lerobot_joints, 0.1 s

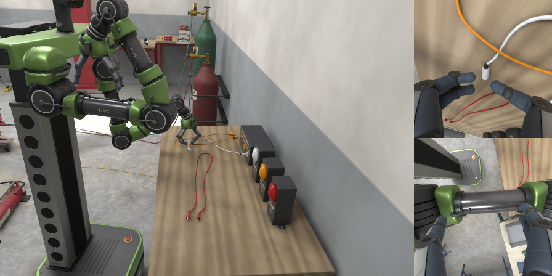R joints 2 80 129 1 110 -1, 252 -228 1309, 0 0 -100, 100 0 0, 126, tips 0 -75 146, 12 74 147, -12 74 147. L joints 19 1 129 5 -93 -155, 469 295 835, 6 -32 -94, 82 55 -13, 23, tips 0 20 130, 12 -20 131, -12 -20 131. Torso joints 501. Base. Camera 717 -1168 1614, -9 89 -44, 99 13 5
{"right_j1.pos": 1.8, "right_j2.pos": 80.2, "right_j3.pos": 129.4, "right_j4.pos": 1.2, "right_j5.pos": 110.4, "right_j6.pos": -0.9, "right_grip.pos": 100, "right_thumb_x.pos": 0.0, "right_thumb_y.pos": -74.8, "right_thumb_z.pos": 145.6, "right_index_x.pos": 11.5, "right_index_y.pos": 73.6, "right_index_z.pos": 146.7, "right_middle_x.pos": -11.5, "right_middle_y.pos": 73.6, "right_middle_z.pos": 146.7, "left_j1.pos": 18.8, "left_j2.pos": 0.8, "left_j3.pos": 128.5, "left_j4.pos": 4.9, "left_j5.pos": -93.4, "left_j6.pos": -155.4, "left_grip.pos": 18, "left_thumb_x.pos": 0.0, "left_thumb_y.pos": 20.5, "left_thumb_z.pos": 129.6, "left_index_x.pos": 11.5, "left_index_y.pos": -19.8, "left_index_z.pos": 130.5, "left_middle_x.pos": -11.5, "left_middle_y.pos": -19.8, "left_middle_z.pos": 130.6, "t1.pos": 501.2, "forward.pos": 0.0, "left.pos": 0.0, "turn_left.pos": 0.0}

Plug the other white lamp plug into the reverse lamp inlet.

{"right_j1.pos": 1.8, "right_j2.pos": 80.2, "right_j3.pos": 129.4, "right_j4.pos": 1.2, "right_j5.pos": 110.4, "right_j6.pos": -0.9, "right_grip.pos": 100, "right_thumb_x.pos": 0.0, "right_thumb_y.pos": -74.8, "right_thumb_z.pos": 145.6, "right_index_x.pos": 11.5, "right_index_y.pos": 73.6, "right_index_z.pos": 146.8, "right_middle_x.pos": -11.5, "right_middle_y.pos": 73.6, "right_middle_z.pos": 146.8, "left_j1.pos": 18.4, "left_j2.pos": -2.5, "left_j3.pos": 126.9, "left_j4.pos": 3.9, "left_j5.pos": -86.9, "left_j6.pos": -155.5, "left_grip.pos": 18, "left_thumb_x.pos": 0.0, "left_thumb_y.pos": 20.4, "left_thumb_z.pos": 129.7, "left_index_x.pos": 11.5, "left_index_y.pos": -19.7, "left_index_z.pos": 130.5, "left_middle_x.pos": -11.5, "left_middle_y.pos": -19.7, "left_middle_z.pos": 130.7, "t1.pos": 501.3, "forward.pos": 0.0, "left.pos": 0.0, "turn_left.pos": 0.0}
